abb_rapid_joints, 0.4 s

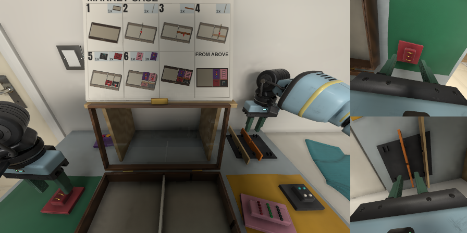R joints 129 33 -87 54 -90 96 -158, 673 -328 80, 1 0 -100, 2 100 0, 31. L joints 132 69 -90 123 -83 95 -128, 428 322 69, 0 1 -100, 5 100 1, 60. Torso joints 291. Base. Head 0 32. Camera 238 0 414, 85 0 -53, 0 -100 0
T_ROB_R: MoveAbsJ [129.1,33.3,-87.3,54.1,-89.8,96.2,-158.0], vmax, fine, tool0;
T_ROB_R: g_MoveTo 30.8;
T_ROB_L: MoveAbsJ [132.4,69.3,-89.6,123.4,-83.2,95.4,-128.2], vmax, fine, tool0;
T_ROB_L: g_MoveTo 59.8;
Set_torso [291.4];
Set_base [0.0,0.0,0.0];
Set_head [0.0,32.1];

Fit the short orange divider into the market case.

T_ROB_R: MoveAbsJ [126.6,33.5,-87.6,54.6,-90.5,93.6,-157.8], vmax, fine, tool0;
Set_base [-0.1,0.0,0.0];
Set_head [-0.1,32.2];
